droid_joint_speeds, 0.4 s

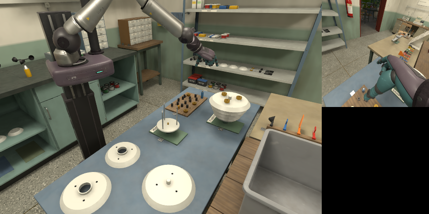R joints -61 53 2 75 38 8 -9, 344 651 245, -26 34 -90, 74 68 4, 72, tips 15 -12 123, 15 105 124, 7 44 75, -10 40 66, -21 39 59. Torso joints 832. Base. Camera 1017 -152 577, -70 49 -51, 59 81 -3

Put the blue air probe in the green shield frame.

[-0.05, 0.03, 0.01, -0.02, 0.00, -0.03, 0.03, 0.26, 0.000, 0.000, 0.000, 0.000, 0.000, 0.000, 0.000, 0.000, 0.000, 0.000, 0.000, 0.000, 0.000, 0.000, 0.000, 0.000, 0.000, 0.000, 0.000]
